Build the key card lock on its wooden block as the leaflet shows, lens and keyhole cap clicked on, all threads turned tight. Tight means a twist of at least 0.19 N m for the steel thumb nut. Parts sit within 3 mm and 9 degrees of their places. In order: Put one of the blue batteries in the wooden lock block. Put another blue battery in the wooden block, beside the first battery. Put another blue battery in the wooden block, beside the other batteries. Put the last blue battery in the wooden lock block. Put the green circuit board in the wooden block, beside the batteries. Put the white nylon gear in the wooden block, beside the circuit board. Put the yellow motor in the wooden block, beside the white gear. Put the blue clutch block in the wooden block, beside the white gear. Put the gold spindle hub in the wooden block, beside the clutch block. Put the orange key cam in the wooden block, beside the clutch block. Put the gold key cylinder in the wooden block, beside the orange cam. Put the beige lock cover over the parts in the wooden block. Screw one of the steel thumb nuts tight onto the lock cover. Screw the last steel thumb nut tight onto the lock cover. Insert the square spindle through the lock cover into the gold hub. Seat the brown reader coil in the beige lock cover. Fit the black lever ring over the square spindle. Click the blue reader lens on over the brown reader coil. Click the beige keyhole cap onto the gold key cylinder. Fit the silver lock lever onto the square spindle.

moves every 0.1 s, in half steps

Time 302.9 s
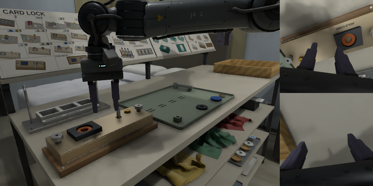C517 R621519529500600500427500432094e687420523 L476548363500600500403500477042e566491358

L594502557
L593502558
L593502558e575498477
L593500558
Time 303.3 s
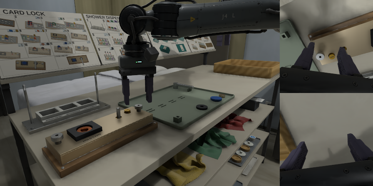C517 R621519529500600500427500432094e687420523 L496548376499600500403499477054e585492355

L593500558
L593502558
L591502557
L590500558
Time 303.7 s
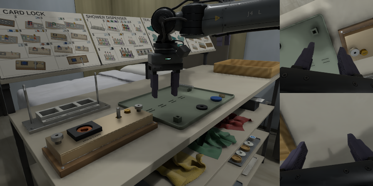C517 R621519529500600500427500432094e687420523 L517548389499600500403499477054e597489346

L590500558
L590500558
L590500558
L590500558
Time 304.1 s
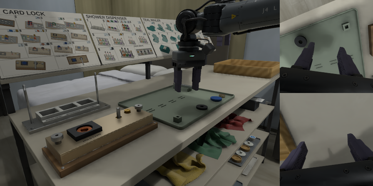C517 R621519529500600500427500432094e687420523 L538548402499600500403499477054e596487334

L586506556
L568526545
L547546531
L524556516
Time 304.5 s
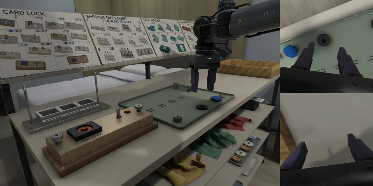C517 R621519529500600500427500432094e687420523 L553552411500600500403500477054e590487330

L505558506
L500548500
L499532498
L499516498
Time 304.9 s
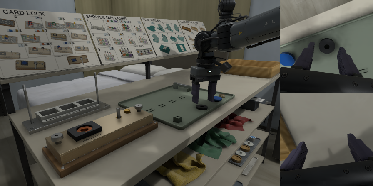C517 R621519529500600500427500432094e687420523 L555563413500600500403500477054e592487334

hold
hold
L498510501
L497520503
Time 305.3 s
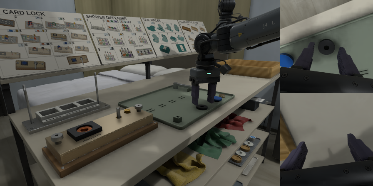C517 R621519529500600500427500432094e687420523 L554565413500600500403500477054e593487334

L497524503
L498520501
L500512500
hold
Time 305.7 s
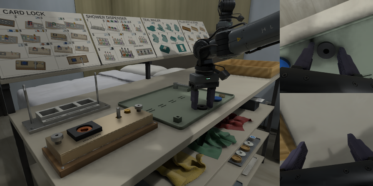C517 R621519529500600500427500432094e687420523 L554570413500600500403500477054e593488336

hold
L500500500500500500478
hold
hold
hold
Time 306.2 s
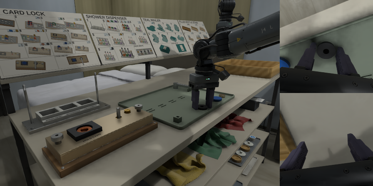C517 R621519529500600500427500432094e687420523 L554570413500600500403500477047e593488336

hold
hold
L500498500
L500488500
L500474500
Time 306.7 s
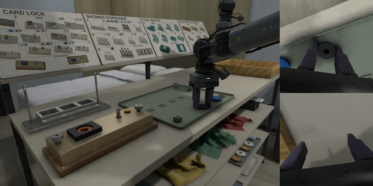C517 R621519529500600500427500432094e687420523 L554569413500600500403500477040e593488336

L499454498
L497436497
L486428493
L473430486
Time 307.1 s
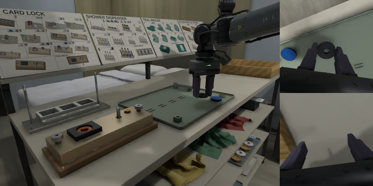C517 R621519529500600500427500432094e687420523 L553556412500600500403500477040e591487332

L451444476
L432462465
L417482460
L411496455
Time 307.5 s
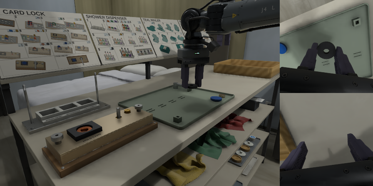C517 R621519529500600500427500432094e687420523 L539547405500600501403500477040e596487335

L409500453
L408500452498500501500
L406500453
L406500453
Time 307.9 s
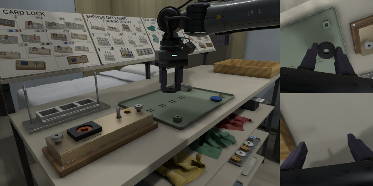C517 R621519529500600500427500432094e687420523 L518547395501600500403501477040e595490347

L406500453
L408500454
L408498454
L409498453
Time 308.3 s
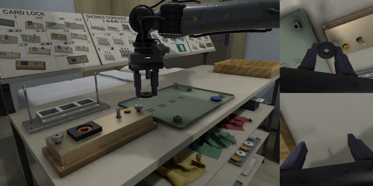C517 R621519529500600500427500432094e687420523 L498547384501600500403501477040e583492356

L412500453
L419502458
L442508470
L468516483
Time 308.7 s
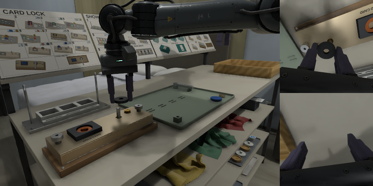C517 R621519529500600500427500432094e687420523 L482547376500600500403500477040e570491359

L488518492
L496512498
hold
hold
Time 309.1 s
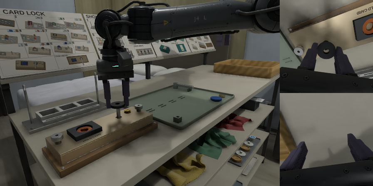C517 R621519529500600500427500432094e687420523 L479550374500600500403500477040e568491359

L500500500
hold
L500502500
L500508500
L500516500
L500522500
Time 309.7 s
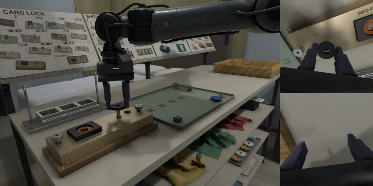C517 R621519529500600500427500432094e687420523 L479552374500600500403500477040e568491359

L500526500
L500524500
L500520500
L500516500
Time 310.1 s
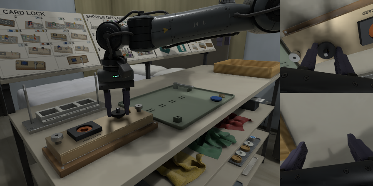C517 R621519529500600500427500432094e687420523 L479557374500600500403500477040e567491359

L500512500
hold
L502502499
hold
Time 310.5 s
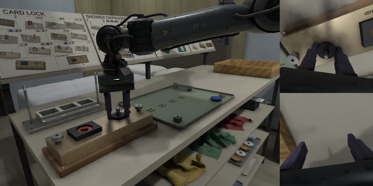C517 R621519529500600500427500432094e687420523 L479559374500600500403500477040e567491359

hold
hold
L498500501500500500510
L500500500500500500507
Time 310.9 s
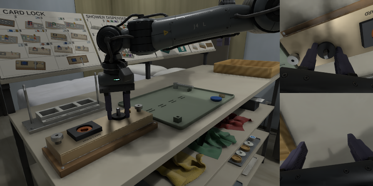C517 R621519529500600500427500432094e687420523 L479559374500600500403500477040e567491359

L500500500
hold
L500498500
L500486500
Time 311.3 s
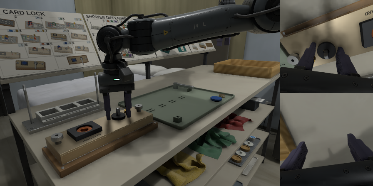C517 R621519529500600500427500432094e687420523 L479559374500600500403500477047e567491359

L501472502
L507452505
L517440512
L547456529
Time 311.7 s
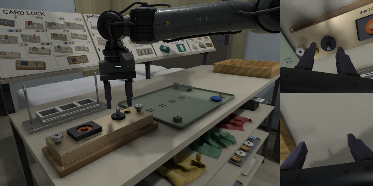C517 R621519529500600500427500432094e687420523 L481549376500600500403500477047e570491359

L577480546
L593496556
L593500556500500500511
L590500555e552496465
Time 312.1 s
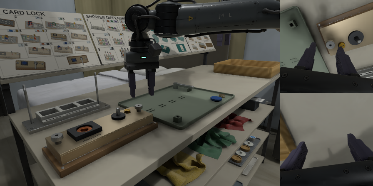C517 R621519529500600500427500432094e687420523 L499546387499600500403499477047e584492354

L591500557e543494461
L591502557e535492461
L590502555e524492460
L590500555e514492460
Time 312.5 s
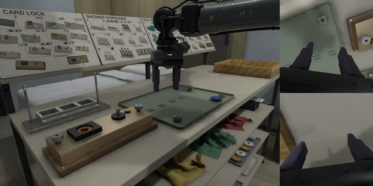C517 R621519529500600500427500432094e687420523 L520546399499600499403499477058e592490344

L591500557e501492463
L590500558e489494468
L591500557e478498474
L590500555e470500483
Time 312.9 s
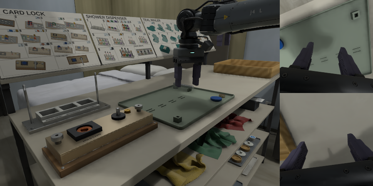C517 R621519529500600500427500432094e687420523 L538546411499600499403499477058e589489336

L588500557e466502497
L590500558e464504509
L590500558e464506519
L588502557e469508531
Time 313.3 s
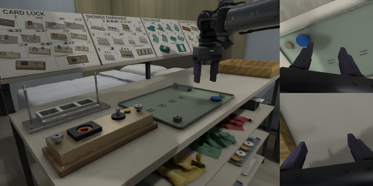C517 R621519529500600500427500432094e687420523 L561546424499600500403499477058e580489337

L582508552e478508539
L562528540e497508537
L539550528
L519560513
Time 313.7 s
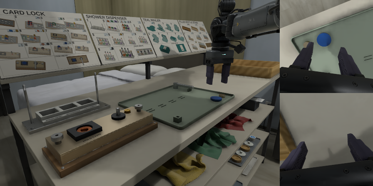C517 R621519529500600500427500432094e687420523 L575553433499600499403499477058e577491344

L504558505
L498546501
L500532500
L500516500
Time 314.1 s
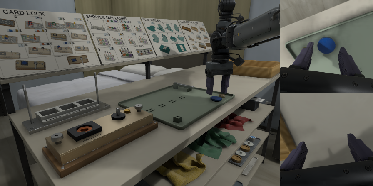C517 R621519529500600500427500432094e687420523 L576563434500600500403500477058e581491346

hold
hold
hold
hold
L499510498
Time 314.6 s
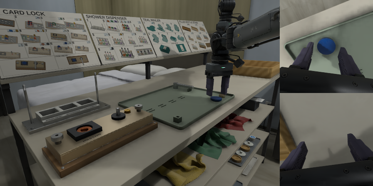C517 R621519529500600500427500432094e687420523 L576564434500600500403500477058e581491346

L500520497500500497500
L502524499
L500522500
L497512500
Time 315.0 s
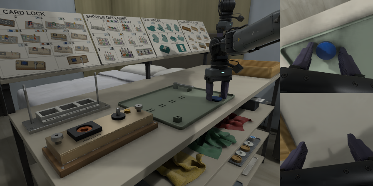C517 R621519529500600500427500432094e687420523 L576569433501600500403501477058e584491347

hold
hold
L500500500500500500478
L500500500
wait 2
